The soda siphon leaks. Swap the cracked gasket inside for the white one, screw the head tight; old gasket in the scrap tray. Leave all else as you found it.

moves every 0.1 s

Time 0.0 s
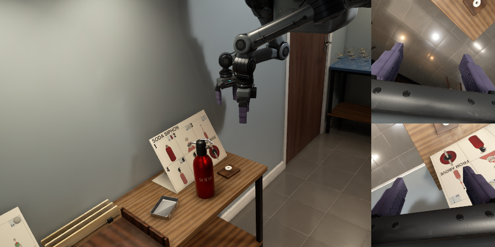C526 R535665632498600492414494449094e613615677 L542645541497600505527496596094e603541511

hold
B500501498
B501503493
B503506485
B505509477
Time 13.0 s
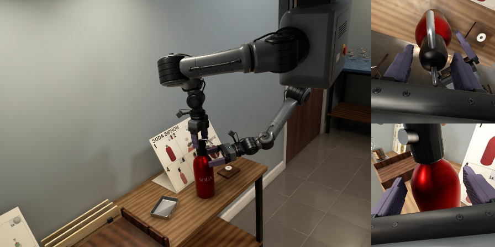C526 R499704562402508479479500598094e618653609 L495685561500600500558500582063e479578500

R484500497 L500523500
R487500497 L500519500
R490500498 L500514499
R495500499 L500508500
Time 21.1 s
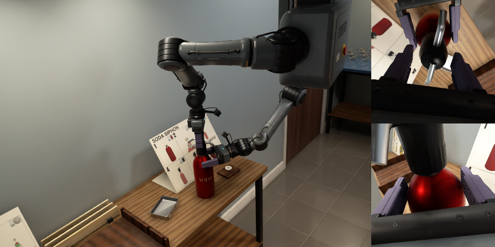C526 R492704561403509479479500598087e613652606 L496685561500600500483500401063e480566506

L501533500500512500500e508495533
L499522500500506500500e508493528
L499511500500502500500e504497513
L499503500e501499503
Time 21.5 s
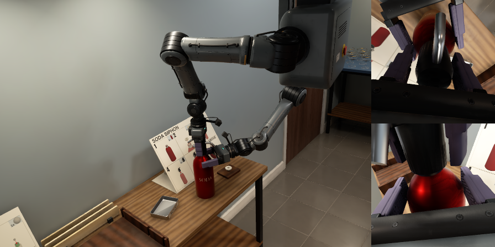C526 R492704561403509479479500598087e613652606 L495693562500600500474500403063e483564517

hold
hold
L500500500500500500460
L500500500500500500460
L500500500500500500460
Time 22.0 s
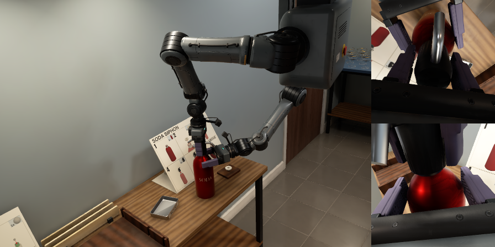C526 R492704561403509479479500598087e613653606 L495693561500600500474500403051e483564517

L501500500500500500460
L500500500500500500490
L500500500500500500490
L501500500500497500490
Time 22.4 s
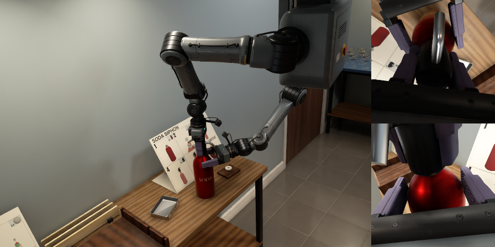C526 R492704561403508479479500598087e613653606 L495693561500600500475500403048e483564518

L501500500500478500500e493520480
L501500500500457500500e491530471
L500500500501448500500e494531473
L500500500500447500500
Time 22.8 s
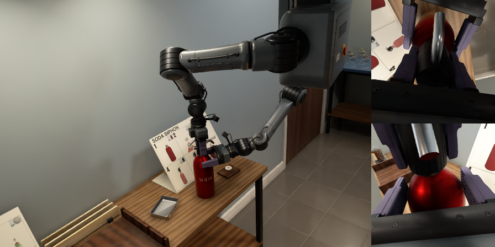C526 R492704561403509479479500598087e613652606 L495693561500600500537500407048e480574508

L500500501500447500500
L500500501500447500500
L500500501500447500500
L500500501500447500500
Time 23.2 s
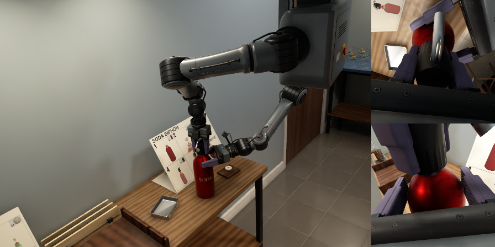C526 R492704561403509479479500598087e613652606 L495693561500600500593500463048e480581503

L500500501500447500500
L500500501500447500500
L500500501500446500500
L499500501500446500500
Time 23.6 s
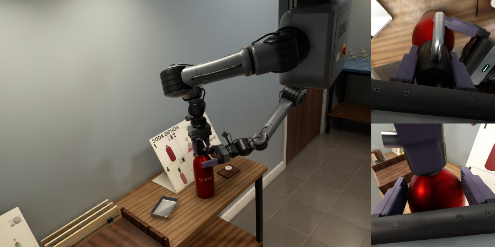C526 R492704561403509479479500598087e613652606 L496693561500600500591500542048e480587499

L499500501500447500500e501506498
L499500501500447500500
L499500501500447501500
R501501500 L499500501500447501500e502509498
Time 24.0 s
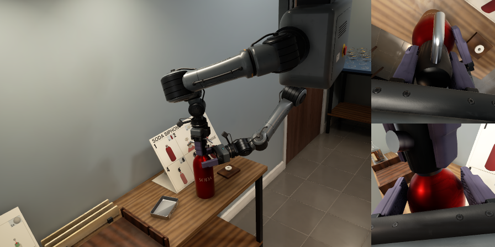C526 R492704561402508479479500598087e613652606 L496693561500600500532500595048e481591497

L498500501500447500500
L498500500500447500500
L499500500500447500500
L499500500500447500500
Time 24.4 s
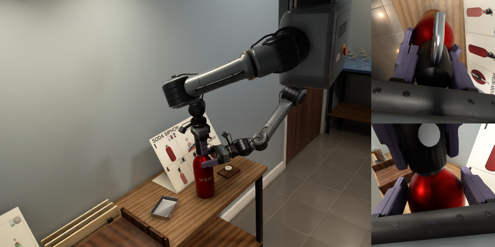C526 R492704561403508479479500598087e612652606 L496693561500600500453500588048e482595495

L499500500500447500500e502507498
L499500500500447500500e500500500
L499500500500447500500e500499502
L499500499500447500500
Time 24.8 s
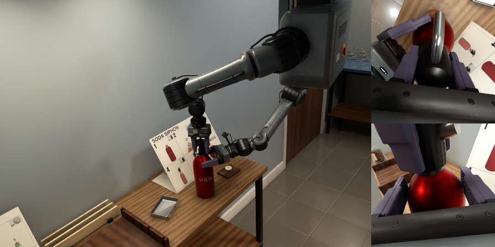C526 R492704561403508479479500598087e612652606 L495693562500600500403500526048e482596495

L499500499500447500500e500499500
L499500499500447500500
L500500499500447500500e500501499
L500500499500447500500
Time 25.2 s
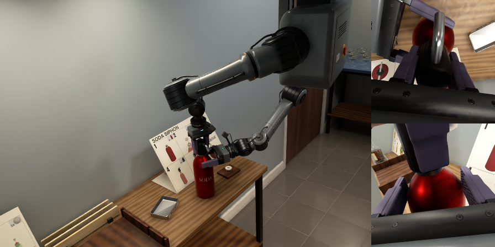C526 R492704561403508479479499598087e613652606 L495693562500600500415500447048e483597495

L500500499500448500500e501504498
L500500499500451500500
L500500500500470500500
L501500500500490500500
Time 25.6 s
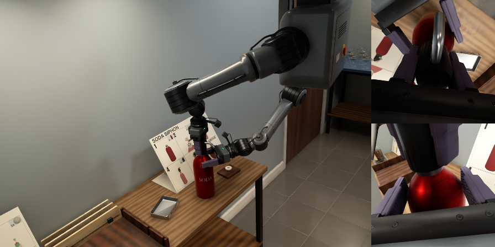C526 R492704561403508479479500598087e613653606 L495693561500600500457500410048e483599494

hold
hold
L501500500500500500515
hold
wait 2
